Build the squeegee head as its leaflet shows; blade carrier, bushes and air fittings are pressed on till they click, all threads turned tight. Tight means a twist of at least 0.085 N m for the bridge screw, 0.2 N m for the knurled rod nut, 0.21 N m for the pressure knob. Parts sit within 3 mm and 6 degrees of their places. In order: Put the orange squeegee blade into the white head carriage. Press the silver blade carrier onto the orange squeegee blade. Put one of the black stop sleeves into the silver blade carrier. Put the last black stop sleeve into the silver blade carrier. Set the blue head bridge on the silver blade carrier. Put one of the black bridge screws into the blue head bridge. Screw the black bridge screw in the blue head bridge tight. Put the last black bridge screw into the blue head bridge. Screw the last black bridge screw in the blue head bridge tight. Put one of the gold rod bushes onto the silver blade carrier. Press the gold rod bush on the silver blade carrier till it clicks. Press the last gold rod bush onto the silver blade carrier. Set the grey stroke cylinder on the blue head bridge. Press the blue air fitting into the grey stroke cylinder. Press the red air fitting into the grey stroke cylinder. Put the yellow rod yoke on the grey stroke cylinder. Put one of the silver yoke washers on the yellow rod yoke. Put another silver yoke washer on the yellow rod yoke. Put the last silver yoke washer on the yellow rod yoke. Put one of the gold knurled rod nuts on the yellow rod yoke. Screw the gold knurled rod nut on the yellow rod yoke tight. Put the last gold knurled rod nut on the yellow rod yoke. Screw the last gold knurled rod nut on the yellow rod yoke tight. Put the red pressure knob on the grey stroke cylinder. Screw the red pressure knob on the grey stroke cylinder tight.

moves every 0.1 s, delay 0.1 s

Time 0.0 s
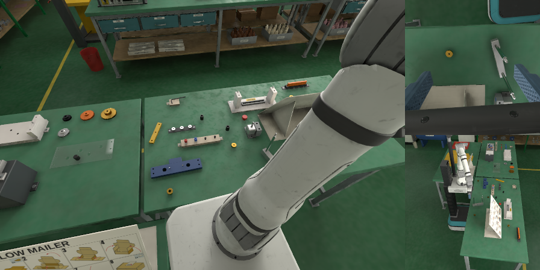C553 R611619336500600500403500475110e547514288 E486554

hold
E505500
E518501
E538502
E561503
E585504
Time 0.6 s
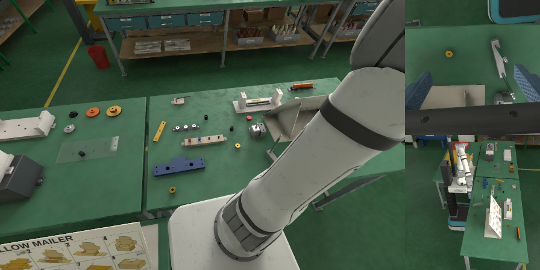C553 R617619330500600500402500481110e550514285 E489554

E609505
E630507
E649508
E665509
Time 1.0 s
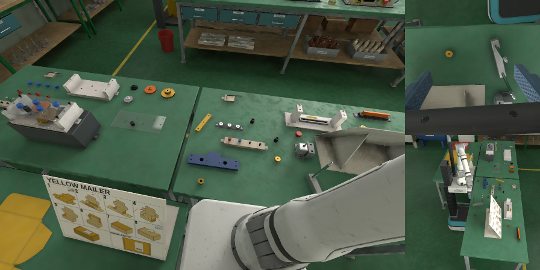C554 R645619280500600500402500520110e566513264 E511555

E678509
E687509
E693509
E695510
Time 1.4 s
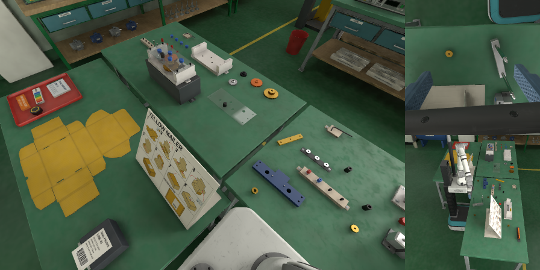C556 R642618178500600500438500578110e571513216 E551557

E694510
E688510
E679509
E667508
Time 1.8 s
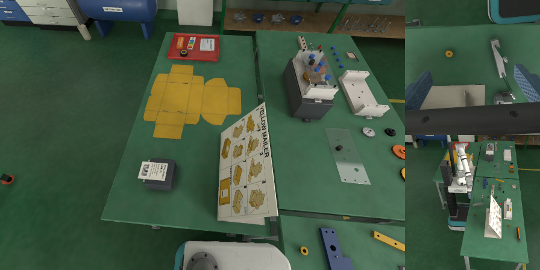C559 R560617096500600500512500599110e538512173 E597559

E652507
E633506
E612506
E589505
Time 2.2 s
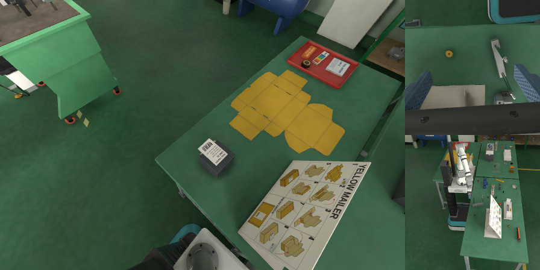C561 R463617090500600500570500571110e493512165 E635561

E565504
E539502
hold
hold
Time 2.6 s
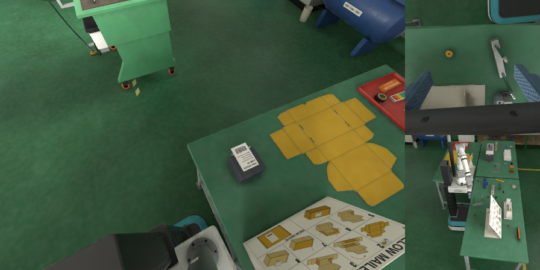C562 R420617111500600500589500545110e472511172 E653562

hold
hold
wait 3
B498500503
B494500510
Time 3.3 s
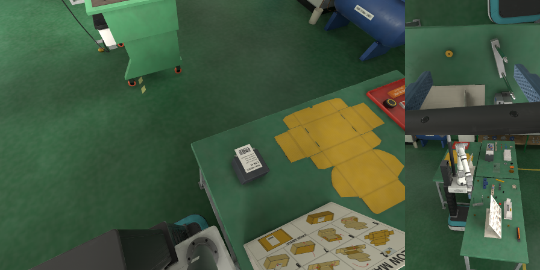C562 R416617113500600500590500543110e470511173 E655562

B490500520
B485500533
R501500500 B480499544
B475499556
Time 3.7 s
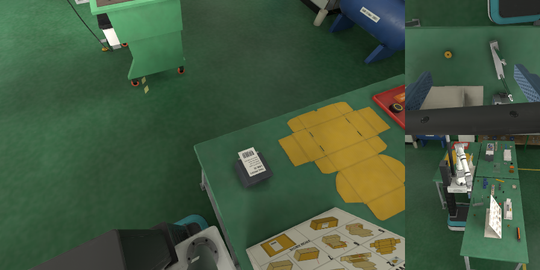C562 R416617113500600500590500543110e470512173 E655562

B471499565
R500500500 B467498575
B463497587
R500500500 B460496596
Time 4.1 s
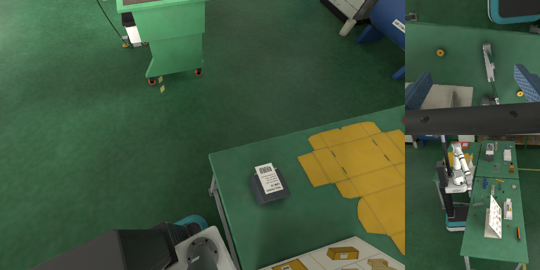C562 R417617113500600500590500543110e470512173 E655562

B458495603
B455493613
R500500500500499500500 B454492616
B452491617
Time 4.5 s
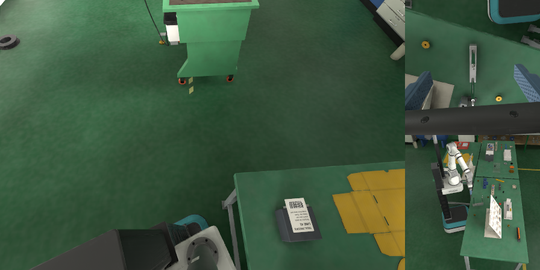C562 R417617113500600500590500543110e470511173 E655562

B451490620
B449488619
B448487616
B450489609
